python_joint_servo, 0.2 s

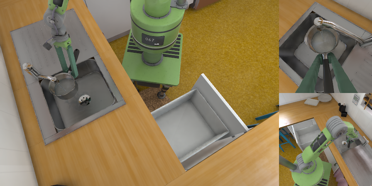R joints 48 37 105 -150 -27 -66, 544 -425 963, 33 -4 -94, -13 -99 0, 20. Torso joints 46. Camera 957 47 1788, -39 -7 -92, -16 99 -1
arm.servo_j([0.842, 0.645, 1.825, -2.621, -0.466, -1.159])
arm.gripper.move(0.020)
torso.move(0.046)

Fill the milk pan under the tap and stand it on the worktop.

arm.servo_j([0.845, 0.639, 1.836, -2.593, -0.459, -1.188])
arm.gripper.move(0.001)
